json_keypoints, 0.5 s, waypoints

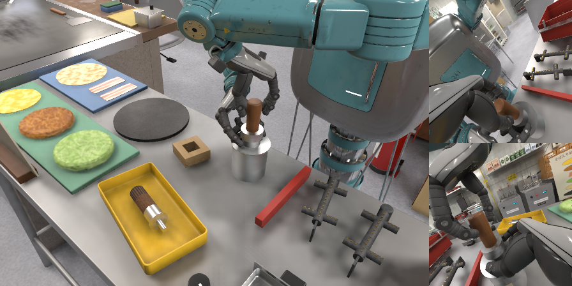R 440 -6 100, 6 90 -42, 100 -6 1, 30, tips 16 16 125, 15 77 126, 7 44 67. L 441 -1 175, 0 0 -100, 95 -32 0, 34, tips 16 -22 124, 24 -71 125, 6 -70 125. Base. Camera 864 415 544, -48 -62 -62, -79 61 1
{"right": {"points": [433.0, -114.6, 150.9, 415.1, -4.5, 100.1, 464.9, -7.6, 100.4], "thumb": [15.8, 15.8, 124.6], "index": [15.3, 77.3, 125.7], "middle": [6.7, 44.0, 67.3]}, "left": {"points": [440.9, -0.8, 295.3, 466.5, -9.2, 175.3, 415.4, 7.8, 175.3], "thumb": [16.2, -21.9, 124.5], "index": [24.5, -71.0, 125.2], "middle": [5.5, -70.5, 125.1]}, "base": [0.0, 0.0, 0.000]}

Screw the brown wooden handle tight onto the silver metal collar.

{"right": {"points": [430.6, -149.3, 170.0, 409.3, -39.0, 119.2, 465.8, -42.5, 119.5], "thumb": [15.7, 11.7, 124.6], "index": [15.3, 82.4, 125.7], "middle": [5.7, 44.1, 73.3]}, "left": {"points": [441.1, -0.5, 333.9, 471.7, -10.6, 213.9, 410.5, 9.8, 213.9], "thumb": [15.1, -16.8, 124.5], "index": [24.3, -76.1, 125.2], "middle": [6.7, -76.6, 125.1]}}
